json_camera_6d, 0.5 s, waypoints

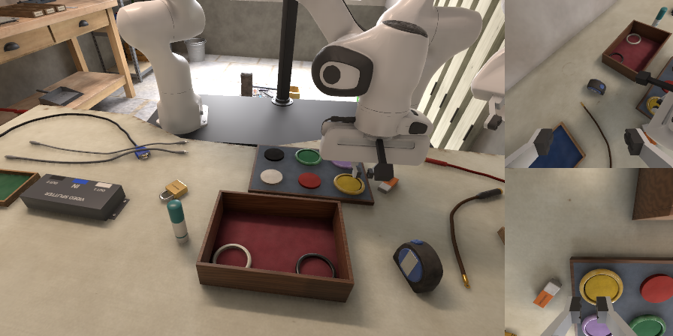R 241 9 590, 1 82 57, -99 -7 11, 16. L 391 -51 379, -52 85 10, -55 -42 72, 80. Camera 444, 1 -78 -63
{"right": {"position": [0.241, 0.009, 0.590], "rotation": [-0.132, 0.568, -0.812, -0.991, -0.069, 0.113], "gripper": 0.016}, "left": {"position": [0.391, -0.051, 0.379], "rotation": [-0.655, -0.315, -0.687, -0.550, -0.424, 0.719], "gripper": 0.080}}

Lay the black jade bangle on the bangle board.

{"right": {"position": [0.118, 0.076, 0.457], "rotation": [-0.186, 0.469, -0.864, -0.971, 0.049, 0.235], "gripper": 0.016}, "left": {"position": [0.391, -0.051, 0.380], "rotation": [-0.655, -0.314, -0.687, -0.551, -0.424, 0.719], "gripper": 0.080}}
